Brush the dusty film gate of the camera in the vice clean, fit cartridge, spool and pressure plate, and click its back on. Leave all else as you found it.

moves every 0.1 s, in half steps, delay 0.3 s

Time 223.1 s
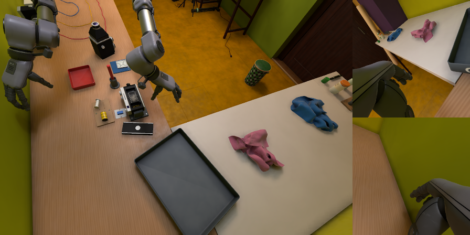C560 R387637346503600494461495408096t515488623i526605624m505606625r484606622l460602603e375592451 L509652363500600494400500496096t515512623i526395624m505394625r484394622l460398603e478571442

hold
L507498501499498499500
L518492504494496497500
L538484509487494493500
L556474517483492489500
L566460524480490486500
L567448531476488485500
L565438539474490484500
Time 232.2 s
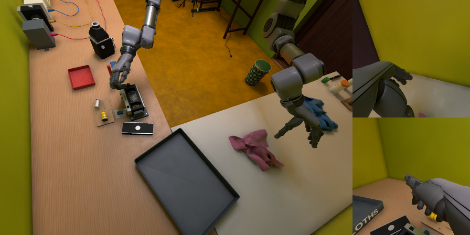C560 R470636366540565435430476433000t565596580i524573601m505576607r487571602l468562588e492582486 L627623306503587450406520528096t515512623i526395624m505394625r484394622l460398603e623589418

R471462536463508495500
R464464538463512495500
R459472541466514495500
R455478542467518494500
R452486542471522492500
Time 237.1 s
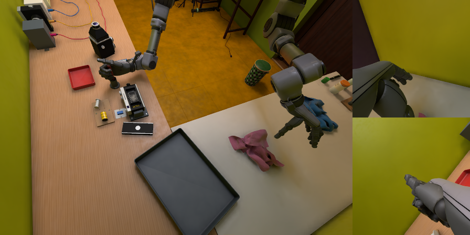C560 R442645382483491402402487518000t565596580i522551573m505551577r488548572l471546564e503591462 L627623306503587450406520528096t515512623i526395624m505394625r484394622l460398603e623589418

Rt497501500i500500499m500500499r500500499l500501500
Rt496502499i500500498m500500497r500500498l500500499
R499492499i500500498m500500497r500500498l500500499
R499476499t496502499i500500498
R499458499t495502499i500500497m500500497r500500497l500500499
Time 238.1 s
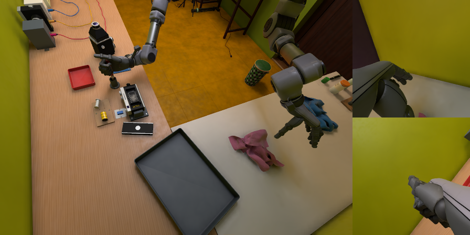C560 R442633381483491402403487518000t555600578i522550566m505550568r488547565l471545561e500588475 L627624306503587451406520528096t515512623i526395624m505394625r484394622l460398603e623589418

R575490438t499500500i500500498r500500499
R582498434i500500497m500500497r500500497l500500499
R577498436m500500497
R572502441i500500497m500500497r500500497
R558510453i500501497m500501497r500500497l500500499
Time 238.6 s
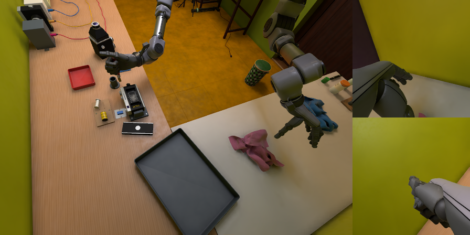C560 R458624368483491402403487518000t554600578i522550564m505550566r488547563l471545561e510590474 L627623306503587450406520528096t515512623i526395624m505394625r484394622l460398603e623589418

R535520472m500501497
R512520490i500501497m500501497r500501497l500500499
Rm500501497r500501497l500500499
Ri500501497m500501497
Ri500501497m500501497r500501497l500500499
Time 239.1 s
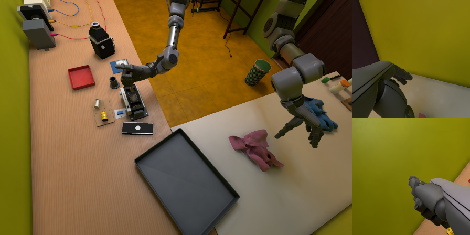C560 R470628358483491402403487518000t554600578i522549562m505549563r488546560l471545560e520592464 L627623306503587450406520528096t515512623i526395624m505394625r484394622l460398603e623589418

Rm500501497l500500499
R497506503t502500500i500501497m500501497r500501497
R496514507t504499501i500501497m500501497l500500499
R496516507t507497501m500501497r500501497
R497516503t508496502i500501497m500501497l500500499
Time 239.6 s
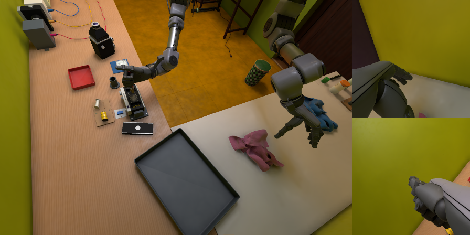C560 R470628358483491402403487518000t555600578i522548560m505548561r488546558l472544558e520592463 L627623306503587450406520528096t515512623i526395624m505394625r484394622l460398603e623589418

R501512496m500501497l500500499
R507506484i500501497m500501497r500501497
R511506477m500501497l500500499
R516504471i500501497m500501497
R518504470m500501497r500501497l500500499
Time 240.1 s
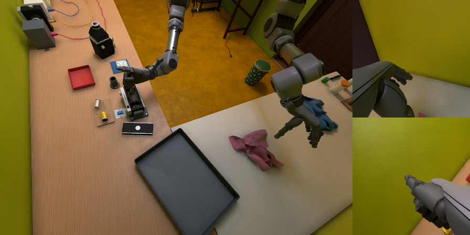C560 R469631358483491402403486518000t565595580i522547558m505547559r488545556l472544558e520593461 L626624306503587450406520528096t515512623i526395624m505394625r484394622l460398603e623589418

R517504467m500501497l500500499
R516504468m500501497
R515504473m500502497r500501497l500500499
R508504480m500502497
R495504487m500502497l500500499
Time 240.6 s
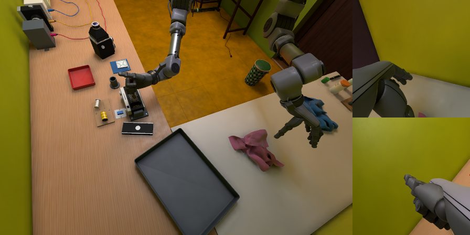C560 R473631349483492402403486518000t565595580i522547557m505546557r488544554l472543557e522593453 L626624306503587450406520528096t515512623i526395624m505394625r484394622l460398603e623589418

R489504500m500502497r500501497l500500499
R488504513m500502497
R488504524m500502497l500500499
R487504534r500502498
R486504539r500502498
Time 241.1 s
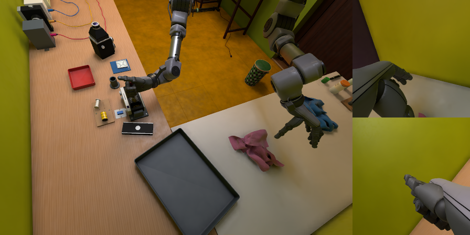C560 R472631347483492402403487518000t565595580i522547557m505545555r488543551l472543556e521593451 L627623306503587450406520528096t515512623i526395624m505394625r484394622l460398603e623589418

R487504540
R487504537r500501498l500500498
R488504533r500501498
R495504526
R508504518r500502498
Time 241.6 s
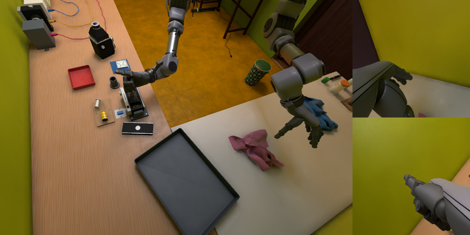C560 R469631355483491402402487518000t565595580i522547557m505545554r488542550l472543556e519593459 L627623306503587450406520528096t515512623i526395624m505394625r484394622l460398603e623589418

R516504507r500502498
R515504492
R514504480r500502498
R516504471l500500499
R517504467
